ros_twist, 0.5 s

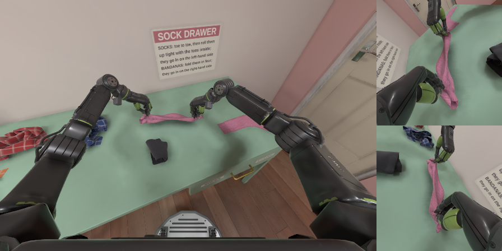R 589 -46 257, 0 -1 -100, 50 87 -1, 0, tips 13 48 120, 22 57 126, 3 55 124, -13 51 121, -27 53 110. L 610 235 258, 0 1 -100, -42 91 1, 0, tips 16 -53 119, 23 -56 125, 5 -53 124, -12 -51 122, -28 -53 109. Base. Head 0 48. Camera 103 1 728, 67 0 -75, 0 -100 0

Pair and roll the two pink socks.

right_twist: {linear: {x: -0.036, y: -0.012, z: 0.099}, angular: {x: -0.12, y: 0.07, z: 0.00}}
right_gripper: {position: 0.000}
right_thumb: {thumb_x: -0.002, thumb_y: 0.003, thumb_z: -0.001}
right_index: {index_x: -0.001, index_y: -0.006, index_z: -0.002}
right_middle: {middle_x: 0.001, middle_y: -0.002, middle_z: 0.001}
right_ring: {ring_x: 0.000, ring_y: -0.002, ring_z: 0.000}
right_little: {little_x: 0.000, little_y: -0.002, little_z: 0.000}
left_twist: {linear: {x: -0.035, y: -0.020, z: 0.102}, angular: {x: 0.13, y: 0.06, z: 0.00}}
left_gripper: {position: 0.000}
left_thumb: {thumb_x: 0.000, thumb_y: 0.000, thumb_z: 0.000}
left_index: {index_x: 0.000, index_y: 0.000, index_z: 0.000}
left_middle: {middle_x: 0.000, middle_y: 0.003, middle_z: 0.000}
left_ring: {ring_x: 0.000, ring_y: 0.000, ring_z: 0.000}
left_little: {little_x: 0.000, little_y: 0.000, little_z: 0.000}
cmd_vel: {linear: {x: 0.000, y: 0.000}, angular: {z: 0.000}}
head: {pan: 0.00, tilt: 0.00}
